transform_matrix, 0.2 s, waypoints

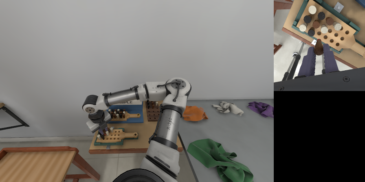R 537 210 135, 1 -1 -100, 75 -66 1, 17. Base. Camera 257 4 648, 80 3 -60, 4 -100 0
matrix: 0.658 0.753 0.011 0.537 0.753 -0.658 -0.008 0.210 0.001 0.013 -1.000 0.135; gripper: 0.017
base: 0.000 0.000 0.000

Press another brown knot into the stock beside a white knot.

matrix: 0.658 0.753 0.011 0.537 0.753 -0.658 -0.008 0.210 0.001 0.014 -1.000 0.075; gripper: 0.000
base: -0.001 0.000 0.000
